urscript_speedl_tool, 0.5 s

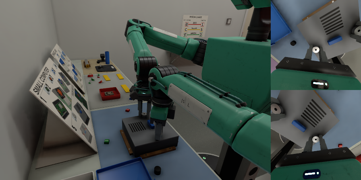R 43 363 580, 0 100 0, -95 0 32, 24. L 88 363 451, 0 100 0, 31 0 95, 23. Base. Camera 430, 1 40 92, 100 -1 0

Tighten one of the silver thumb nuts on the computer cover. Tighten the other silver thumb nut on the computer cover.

speedl(in_tool([0.000, -0.001, 0.000, 0.00, 0.01, 1.07]), a=5) # right
rq_move(254) # right
speedl(in_tool([0.000, 0.000, 0.000, 0.00, 0.00, 1.08]), a=5) # left
rq_move(255) # left
set_base([0.000, 0.000, 0.000])
